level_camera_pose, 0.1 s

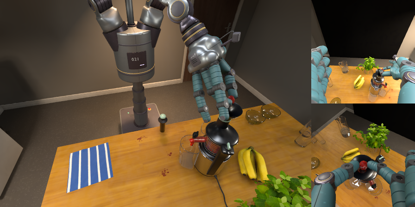R 271 340 419, 54 70 -47, -66 0 -75, 22, tips 0 -26 232, 37 137 228, 0 24 234, -37 125 232. L 409 -14 729, 23 24 -94, -97 -5 -25, 202, tips 0 120 232, 37 -117 234, 0 -117 234, -37 -117 234. Camera 804, 0 67 74, 100 1 0
R568585355554570453434500425022t500500500i500500500m500500500r500500500 L602497432523524406403495475202t500500500i500500500m500500500r500500500

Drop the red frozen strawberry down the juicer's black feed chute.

R569588355553569452433500426007t500506498i500506496m500490497
